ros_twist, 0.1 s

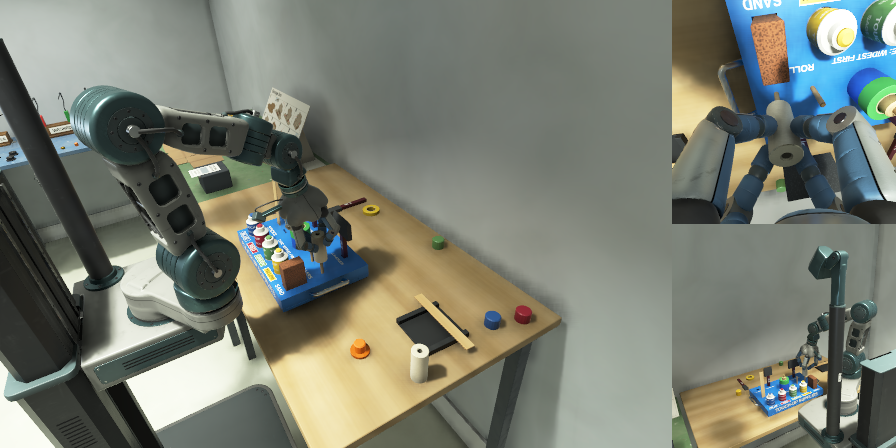R 418 -45 147, 26 10 -96, 75 61 26, 27, tips 0 -23 158, 22 0 157, 0 24 158, -23 0 158. Base. Camera 132 -776 676, 35 77 -53, 88 -46 -8

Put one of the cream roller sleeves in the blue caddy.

twist: {linear: {x: 0.000, y: -0.002, z: -0.102}, angular: {x: 0.00, y: 0.00, z: 0.00}}
gripper: {position: 0.013}
thumb: {thumb_x: 0.000, thumb_y: 0.000, thumb_z: 0.000}
index: {index_x: 0.000, index_y: 0.000, index_z: 0.000}
middle: {middle_x: 0.000, middle_y: 0.000, middle_z: 0.000}
ring: {ring_x: 0.000, ring_y: 0.000, ring_z: 0.000}
cmd_vel: {linear: {x: 0.000, y: 0.000}, angular: {z: 0.00}}
